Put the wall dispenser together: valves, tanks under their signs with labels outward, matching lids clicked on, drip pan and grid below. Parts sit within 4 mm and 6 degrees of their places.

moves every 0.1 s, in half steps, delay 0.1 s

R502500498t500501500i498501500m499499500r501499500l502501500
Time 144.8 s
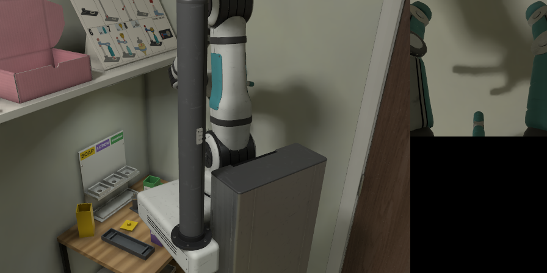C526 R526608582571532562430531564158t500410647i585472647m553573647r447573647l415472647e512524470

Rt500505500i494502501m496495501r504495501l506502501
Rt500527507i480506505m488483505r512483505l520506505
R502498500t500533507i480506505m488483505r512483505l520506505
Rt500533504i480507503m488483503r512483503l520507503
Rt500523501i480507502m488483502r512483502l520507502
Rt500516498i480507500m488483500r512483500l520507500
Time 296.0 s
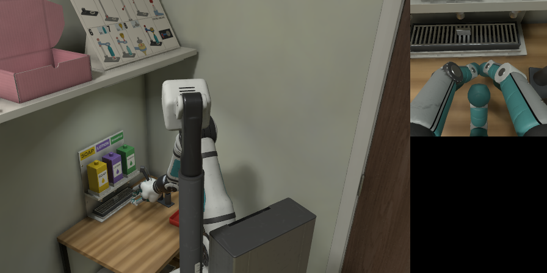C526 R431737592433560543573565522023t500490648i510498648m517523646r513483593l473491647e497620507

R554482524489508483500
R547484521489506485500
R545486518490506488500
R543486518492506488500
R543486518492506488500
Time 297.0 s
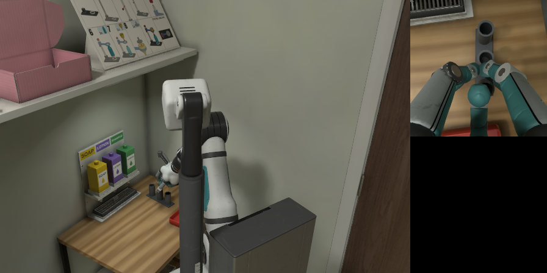C526 R458730604455582537588547504023t500490648i510498648m517523646r513483593l473491647e506616503

hold
hold
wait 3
R498498498
hold
hold
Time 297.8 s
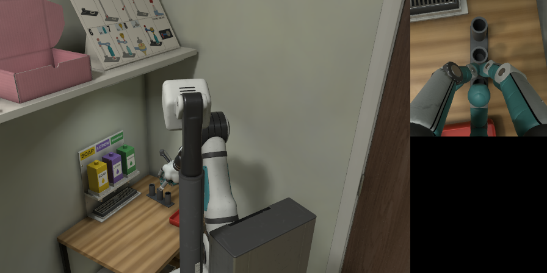C526 R458730605456582536589546503023t500490648i510498648m517523646r513483593l473491647e506616504

hold
Rt500489499i508496501
hold
Rt500488499i508496501
Rt500487500i508497500
Ri508497500
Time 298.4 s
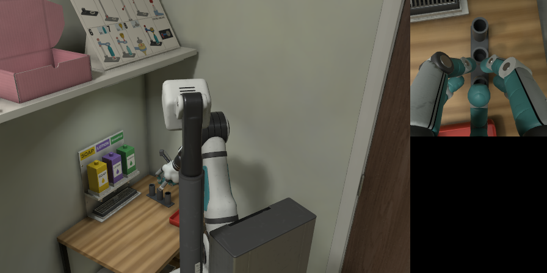C526 R458730605456582536589546503032t500478646i518494649m517523646r513483593l473491647e506616504

Ri508497499
Ri508497499
Ri505498499
Ri503499499
hold
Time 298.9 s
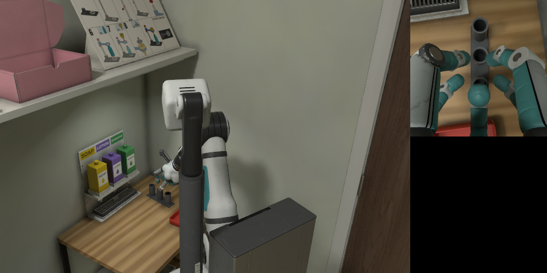C526 R458730605456582536589546503037t500470647i528491647m517523646r513483593l473491647e506616504

hold
R490508508
R479522520
R472534525
R474536523
R482536516
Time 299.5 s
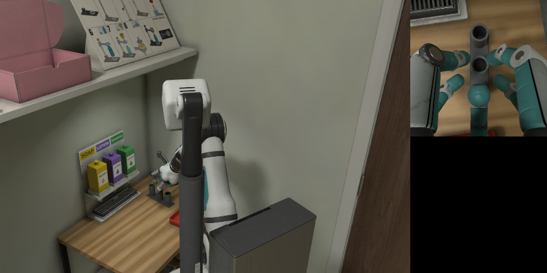C526 R453736609456582536589546503037t500470647i529491647m517523646r513483593l473491647e502621510

R490530508
R496516501
R500504500
hold
hold
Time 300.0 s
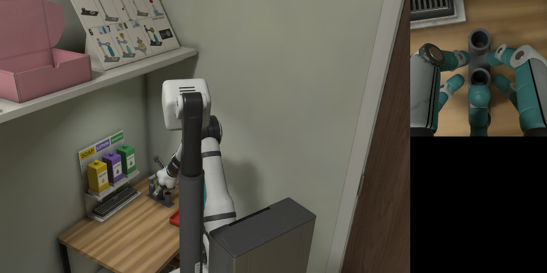C526 R451741611456582536589546503037t500470647i529491647m517523646r513483593l473491647e501624514

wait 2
Rm495493501l508503501
hold
Rm495493501l509503500
Rm495493499l507502499
Rm493491497l509503497
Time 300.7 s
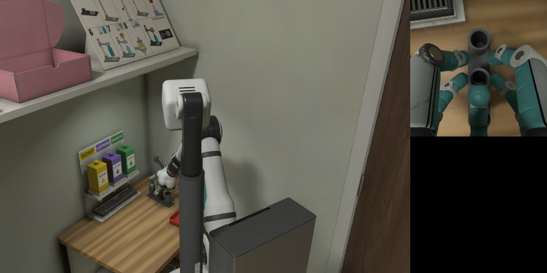C526 R451741611456582536589546503033t500470647i529491647m514518648r513483593l479493648e501624514

Rm491489495l512505495
Rl515507493
Rl516508491
Rm491491495l516509491
Rl516510490
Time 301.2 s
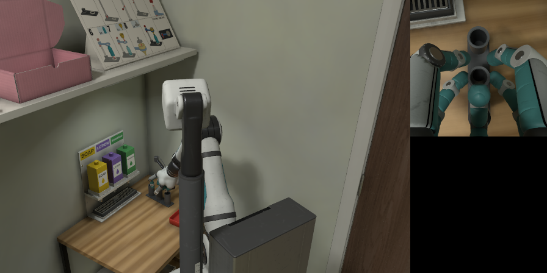C526 R451741611456582536589546503032t500470647i529491647m514516649r513483593l482493648e501624514

hold
hold
hold
hold
hold
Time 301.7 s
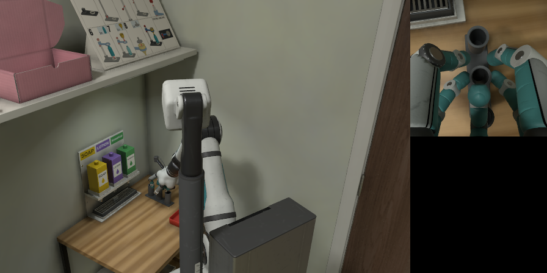C526 R451741611456582536589546503033t500470647i529491647m515516650r513483593l483493647e501624514

hold
R499476494
R494456482
R476462452
R456484421
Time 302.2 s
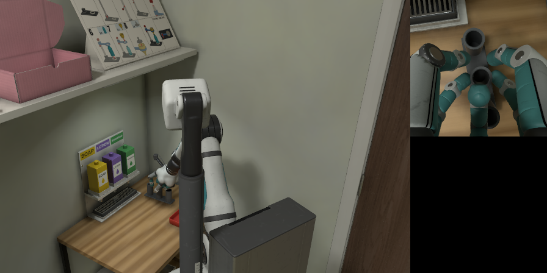C526 R450736608456582536589546503033t500470647i529491647m516517651r513483593l483496647e501620508

R447494408
R450496411
R461498428
R472498449
R487498475
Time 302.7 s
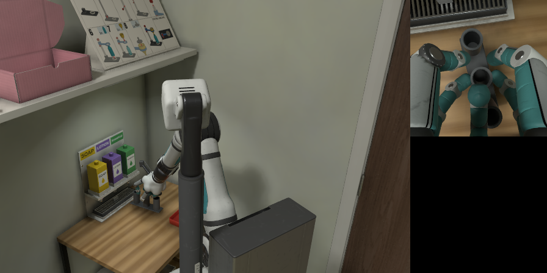C526 R437735587456582537589546503033t500470647i529491647m516517651r513483593l483497647e498614496

R498498491
R502496498500502500500
hold
hold
R502500498501506504500
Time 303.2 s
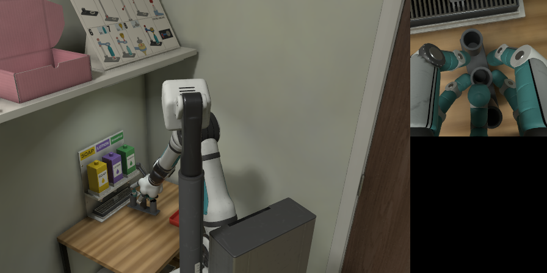C526 R436735585456582537589546503034t500470647i529491647m517517651r513483593l483497647e498614496

R502504498502512509500
R503504497505516507500
R503502497505516505500
R503502497503516503500
R503502497502516502500
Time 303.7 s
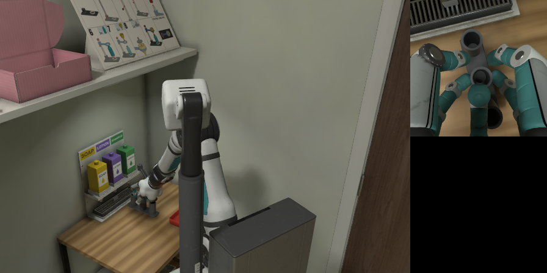C526 R436736584457579544586550495034t500470647i529491647m517517651r513483593l483497647e498614495

R501502496502516500500
R503504497500514500500
R503506495500510500500
R503508497500508500500
R502510498
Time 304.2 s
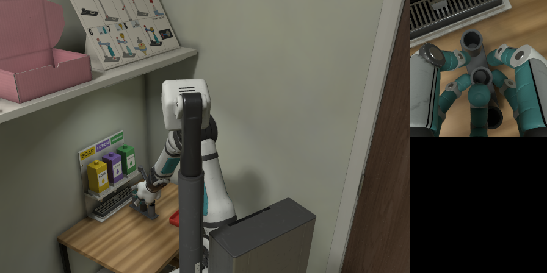C526 R436738584463579549585551483034t500470647i529491647m517517651r513483593l483497647e496614494

R502510498
R502506498
hold
hold
hold
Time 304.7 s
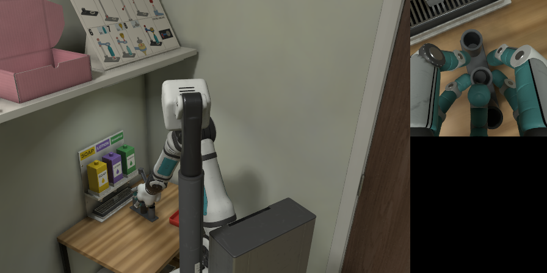C526 R436740584463579550584551482034t500470647i529491647m517517651r513483593l483497647e495614495

Rm502503500l492497500
Rm503505500
Rm504505500l492497499
R502500498m502503500l492497499
Rm499501498l495497500
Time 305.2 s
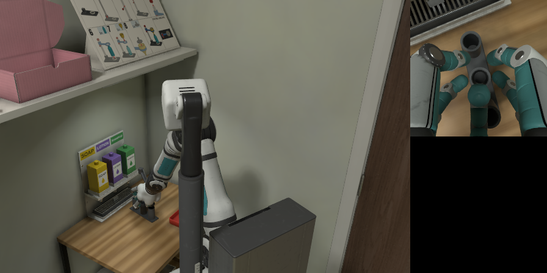C526 R436740584463579550584551482037t500470647i529491647m519521651r513483593l475494646e495614495

Rm498501498l498498501
Rm498502498l501499501
Rm499502498
Rl501499500
hold
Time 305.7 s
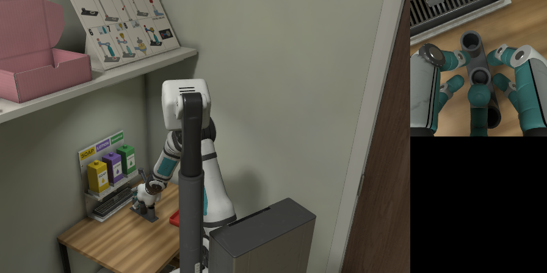C526 R436740584463579550584551482037t500470647i529491647m517523647r513483593l473491647e495614495

hold
R502492498t500498500i501500500m502503500r481525543l497499500
R502484498t500495500i505498500m504506500r468543553l494498500
R502480498t500492500i508497500m505508500r472538540l491497500
R502482500t500490500i510497500m506509500r475534517l489497500
R504486499t500489500i511497500m507509500r479530507l489496500
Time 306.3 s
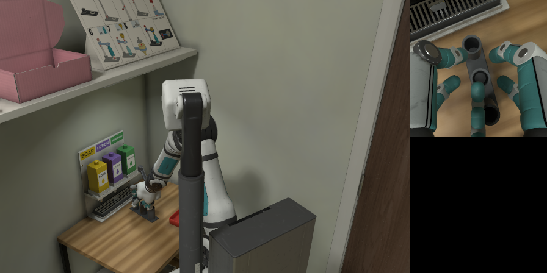C526 R436737584463578551584551482048t500461647i536488647m522531647r486515641l464488647e496613493

R506484499t500489500i511497500m507509500r478534505l489496500
R507484497t500489500i511496500m507509500r477537502l489496500
R504478499498496500500t500490500i511496500m507510500r480535498l489497500e508494490
R505462497500488500500t500489500i511496500m507510500r486526495l489497500
R511440488502478500500t500489500i511496500m507510500r490520495l489497500
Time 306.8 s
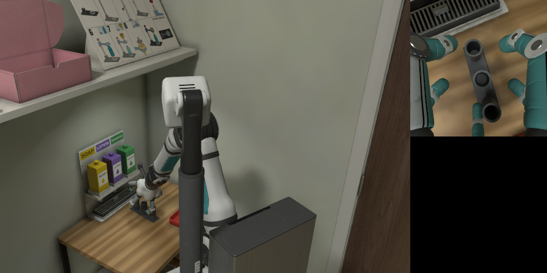C526 R436734583462578549584551484108t500444647i552483647m533545647r456560644l448483647e497612492

R517402479505460503500t500489500i511496500m507509500r493513496l489496500
R522398474507446504500t500489500i511497500m507509500r500498502l489496500
R519418480505454503500t500489499i511497499m507509499r504492504l489496499
R509442486503468503500t500489499i511497499m507509499r503493504l489496499
R504466491502482502500t500489500i511496500m507509500r500499503l489496500
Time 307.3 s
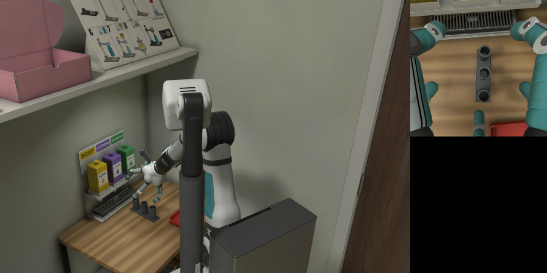C526 R439713579445575537583553515133t500428646i567478647m542557647r454565644l433478647e507607481

R503486497t500489500i511496500m506509500r496504502l489497500
Rt500492501i511496500m506509500r495506501l489497500
Rt500494501i509497500m505508500r495506500l491497500
Rt500494500
hold
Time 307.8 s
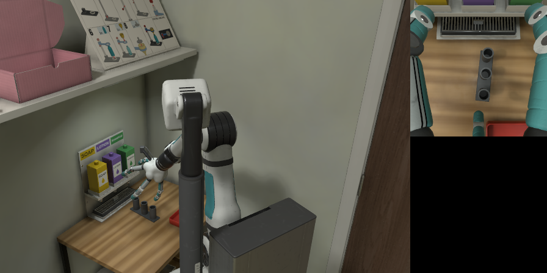C526 R439711578443574535582554519158t500412647i586472646m553573647r447572646l414472647e509607479

hold
hold
hold
hold
hold
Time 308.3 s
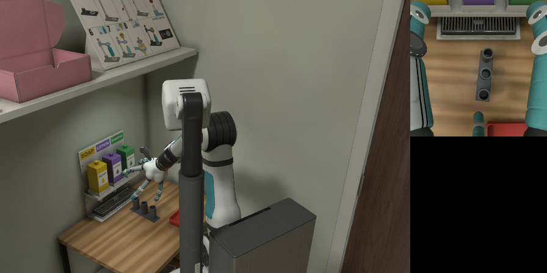C526 R439711578443574535582554519158t500409647i586472646m553573647r447573646l414472647e509607479

hold
hold
hold
hold
hold
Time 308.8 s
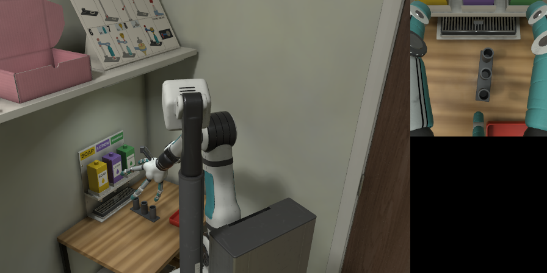C526 R439711578443574535582554519158t500409647i586472646m553573647r447573646l414472647e509607479

done
